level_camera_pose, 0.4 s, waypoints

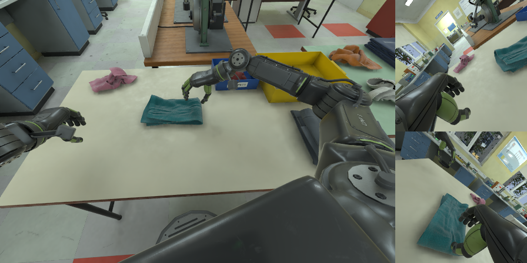R -10 433 477, -24 97 2, -96 -24 10, 52, tips 15 14 124, 21 80 125, 4 81 125, -13 81 122, -28 82 110. L -371 391 286, -5 97 25, 20 26 -95, 40, tips 15 -19 124, 21 -74 126, 4 -74 125, -13 -75 122, -27 -76 109. Base. Head -22 54. Camera 515, 0 81 59, 100 0 0
R497608369476597502404476510052t500500500i500500500m500500500r500500500l500500500 L407598321495597525520526405040t500500500i500500500m500500500r500500500l500500500 B500500500 E500500

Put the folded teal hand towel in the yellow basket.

R500614369474596502404474510053r500499500 L407598321495597525520526405041m500499500 E501500
